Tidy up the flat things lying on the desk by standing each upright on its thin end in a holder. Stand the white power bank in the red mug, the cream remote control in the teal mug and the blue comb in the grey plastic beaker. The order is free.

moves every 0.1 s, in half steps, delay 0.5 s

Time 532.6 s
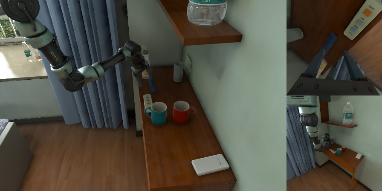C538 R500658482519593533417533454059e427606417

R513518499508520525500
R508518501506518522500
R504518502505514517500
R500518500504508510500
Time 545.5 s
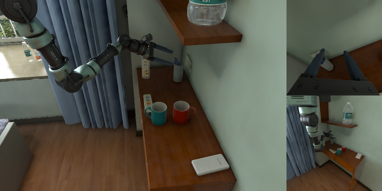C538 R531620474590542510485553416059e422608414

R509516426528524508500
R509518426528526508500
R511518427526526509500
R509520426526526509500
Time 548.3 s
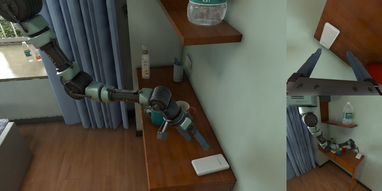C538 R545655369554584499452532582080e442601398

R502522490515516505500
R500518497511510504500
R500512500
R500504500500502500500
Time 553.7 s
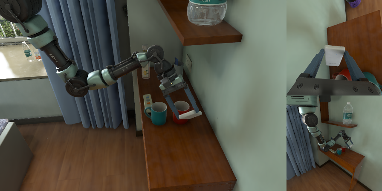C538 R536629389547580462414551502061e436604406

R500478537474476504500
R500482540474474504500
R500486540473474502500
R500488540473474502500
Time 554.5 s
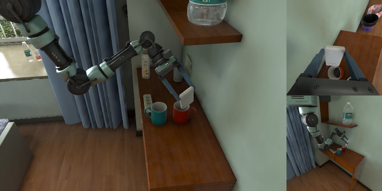C538 R536619405559565452421536451061e434605409

R501506534474474504500
R501510531477476504500
R500512527479480503500
R500512521483486502500
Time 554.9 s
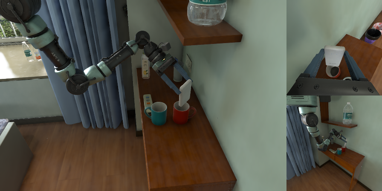C538 R537618414566557452431521430061e431606410

R500510516490490501500
R501504510496494501500
R500500503
hold
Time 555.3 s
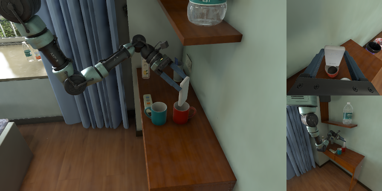C538 R537621421573550454444505417061e428607411

hold
hold
R499502498
R499508498
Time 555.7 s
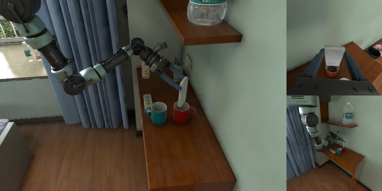C538 R537622423575549455449500414061e428607411

R500512500
R500510500
R500510500
R499510498
R500510500
R498510501
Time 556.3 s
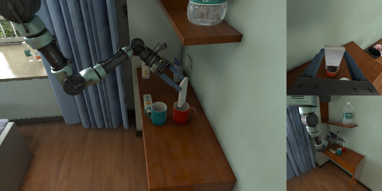C538 R537624423575549455448500414061e427607411

R498510501
R500510500
R500510500
R500510500
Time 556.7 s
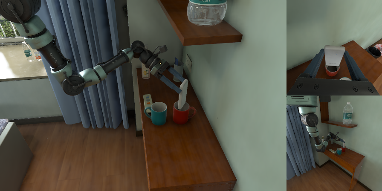C538 R537626422575549455448500414061e427607411

R498510501
R500508500
R500510500
R500510500
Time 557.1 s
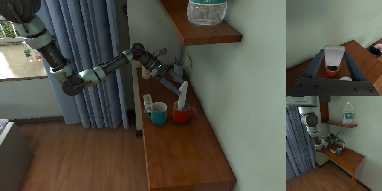C538 R537629423575549455448500414061e426607411

R498510501
R498510501
R500510500
R500508500
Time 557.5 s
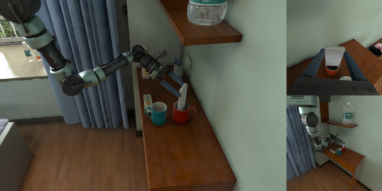C538 R537631423575549455448500414061e426607411

R500508500
R500510500
R500510500
R500510500
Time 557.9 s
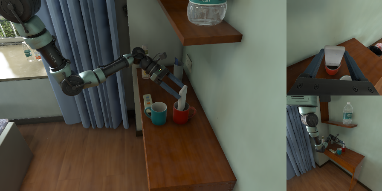C538 R537634423575549455448500414061e426607411

R500510500
R498510501
R498510501
R498512501
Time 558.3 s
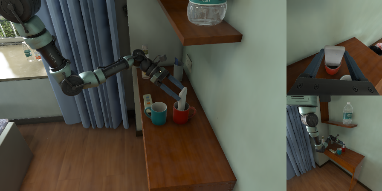C538 R537636423575549455448500414061e426607411

R500500500500500500500
hold
hold
hold
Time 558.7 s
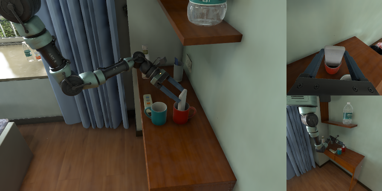C538 R537638423575549455448500414061e426607411

hold
hold
R500500500500500500519
hold
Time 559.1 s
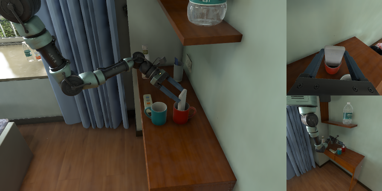C538 R537638423575548455448500414061e426607411

hold
hold
hold
hold
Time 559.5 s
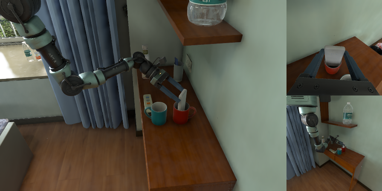C538 R537638423575548455448500414068e426607411

R497494503
R491484505
R484472509
R479462510501500502500
R475454514505502503500
R470450518511506504500
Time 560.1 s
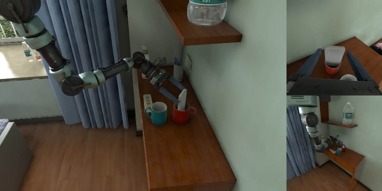C538 R537637423575548455448500414080e426607411

R470460518517508504500
R470474518522512507500
R471488515526514509500
R473498515532514509500
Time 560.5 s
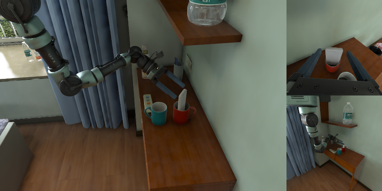C538 R533630425574550456448501415080e424608411

R475508514535514509500
R475516514533514511500
R474524512533514511500
R475528514535514509500
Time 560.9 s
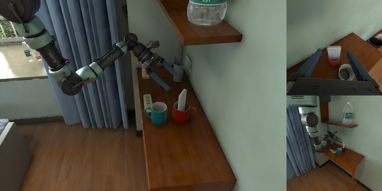C538 R526623429568560459441512420080e425607412

R475532514533512511500
R476536513533510511492
R476538513533510511500
R476540513535510512500
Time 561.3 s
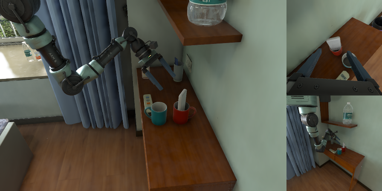C538 R520626432559574470432527432080e425607411

R478540514535510512500
R479542513533510514500
R479542513533508516500
R478542511533508519500
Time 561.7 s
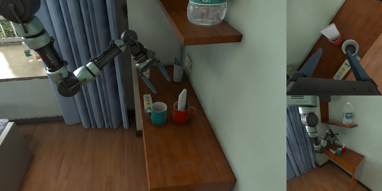C538 R515634435551585485424537447072e421608410

R478542511531508521500
R479544510528508523500
R481542509525510526500
R482540507522510528500
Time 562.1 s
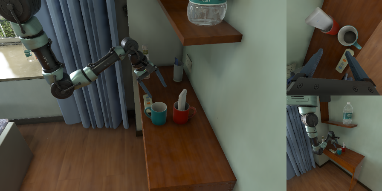C538 R510643438542591505416540463072e417609409

R481538506516510531500
R483536505512510532500
R484532503511510530500
R487528501508508527500
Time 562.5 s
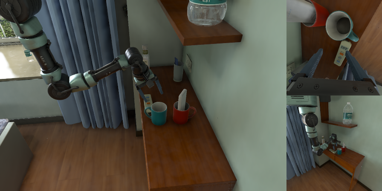C538 R506653440527594523408532477072e417609408

R492524499504506520500
R497520500502506514500
R498512501
hold
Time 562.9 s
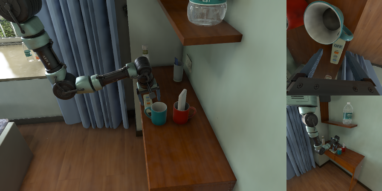C538 R502660442507594532401511487072e424608407

hold
hold
R500508500
R500516500
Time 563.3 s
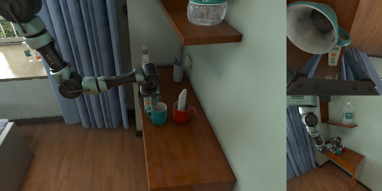C538 R501665442497594535400500491072e428607407

R500522500
R500522500
R500518500
R502512499
R500506500
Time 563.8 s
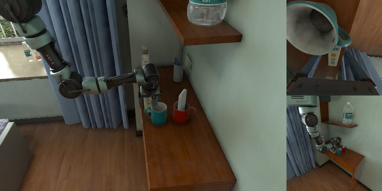C538 R501666442497594535400500491072e428607407

R500502500
hold
R500500500500500500460
R500500500500500500460
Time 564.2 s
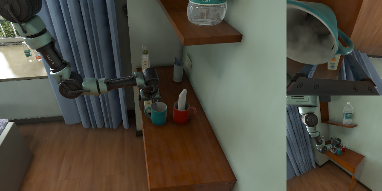C538 R501670442497594535400500491072e428607407

R500500500500500500460
R500500500500500500460
R500500500500500500460
R500500500500500500490
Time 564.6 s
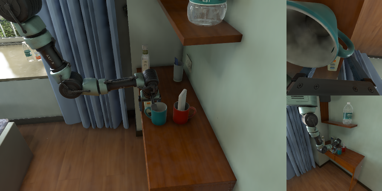C538 R501671442497594535400500491069e428607407

R500500500500500500490
R500500500500500500490
hold
hold
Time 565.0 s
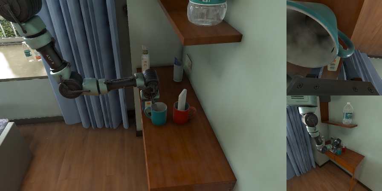C538 R501671442497594535400500491043e428607407

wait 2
R500492500
R500482500
R500474503499498496500
R499470508498496489500
R499466511497494481500
R502464511495492476500
R505462509492490473500
R507460505488488468500
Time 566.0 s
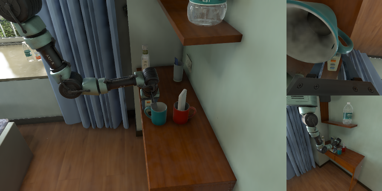C538 R501667442499594534400502491043e427607407

R506456500485490468500
R506456498481492469500
R506456492478492472500
R506454489475492474500
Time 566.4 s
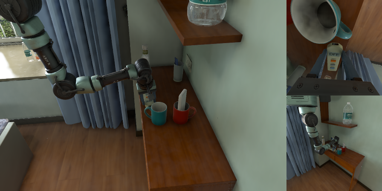C538 R501660444513595530403518484043e420608408

R508454485472492477500
R508454485470492478500
R508454482470492481500
R508454479469494482500
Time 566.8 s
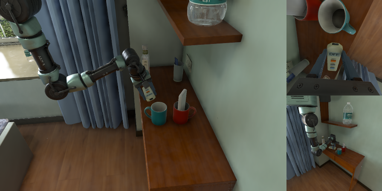C538 R502650443534593518411537474043e412609408

R508454479467492484500
R510456478466492485500
R510456478467492486500
R510458478467492486500
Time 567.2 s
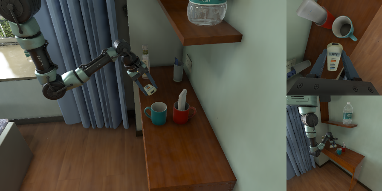C538 R504640440548588500420544459043e410609409

R508462479467490486500
R507464478465490488500
R509466476465490488500
R510470478465488488500
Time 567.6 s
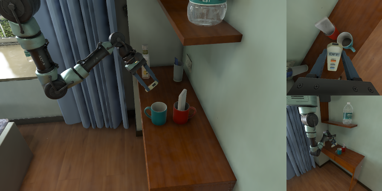C538 R506630435558579482428540444043e411609409

R510476481467488489500
R510482481468488488500
R510490481468486488500
R510496481468486488500
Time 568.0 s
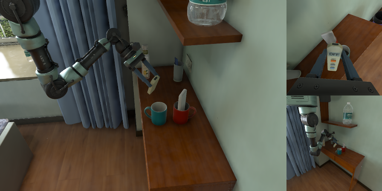C538 R508622430567566467436530429043e410609410

R508502482470488489500
R508508485475488490500
R506510489482490492500
R505510490488494495500
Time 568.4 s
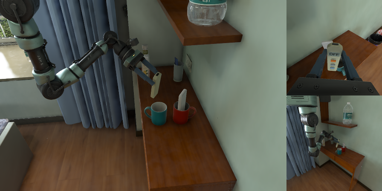C538 R510618426576551459445515418043e405609409

R502508496493498498500
hold
R500500500
hold
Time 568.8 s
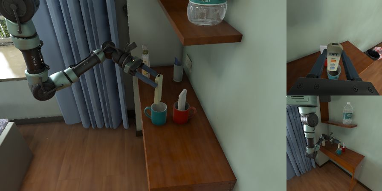C538 R512619422583537458454503411043e398609407

hold
R500506500
R500512500500498500500
R500522500
R500530500
R500536500
